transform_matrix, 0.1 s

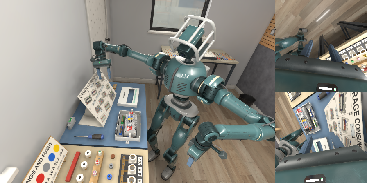R 467 -330 329, 4 33 -94, 64 -73 -22, 60. L 395 376 196, 0 0 -100, 100 -1 0, 54. Base. Camera 871 474 847, -54 -61 -58, -77 63 6
right matrix: 0.765 0.643 0.045 0.467 0.596 -0.733 0.328 -0.330 0.243 -0.224 -0.944 0.329; gripper: 0.060
left matrix: 0.014 1.000 -0.003 0.395 1.000 -0.014 0.001 0.376 0.001 -0.003 -1.000 0.196; gripper: 0.054
base: 0.000 0.000 0.000

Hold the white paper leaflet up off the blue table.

right matrix: 0.772 0.626 0.110 0.494 0.498 -0.704 0.506 -0.376 0.395 -0.336 -0.855 0.329
left matrix: 0.014 1.000 -0.003 0.395 1.000 -0.014 0.002 0.376 0.002 -0.003 -1.000 0.196
